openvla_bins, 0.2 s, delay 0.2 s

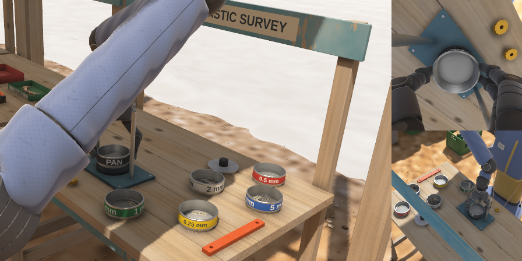R -255 65 1408, -9 93 36, -100 -8 -4, 96, tips 0 -62 176, 15 56 178, -15 57 178. Base. Camera 652, 9 -93 -36

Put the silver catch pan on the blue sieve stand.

129 131 127 128 128 128 137 128 128 128 128 128 128 128 128 128 128 128 128
